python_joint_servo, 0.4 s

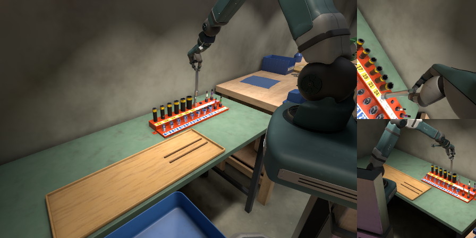R joints 36 29 99 13 -25, 560 -368 288, -8 -26 -96, 96 -28 -1, 1, tips 15 36 124, 16 58 125, 6 45 63. Torso joints 758. Base. Camera 147 557 554, 44 -75 -49, -87 -49 -3
arm.servo_j([0.633, 0.506, 1.721, 0.226, -0.442])
arm.gripper.move(0.001)
arm.move_thumb(0.015, 0.036, 0.124)
arm.move_index(0.016, 0.058, 0.125)
arm.move_middle(0.006, 0.045, 0.063)
torso.move(0.758)
base.move(0.000, 0.000, 0.000)

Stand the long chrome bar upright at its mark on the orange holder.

arm.servo_j([0.713, 0.695, 1.456, 0.289, -0.486])
arm.gripper.move(0.000)
arm.move_thumb(0.016, 0.047, 0.120)
arm.move_index(0.018, 0.048, 0.121)
base.move(0.000, 0.000, 0.001)
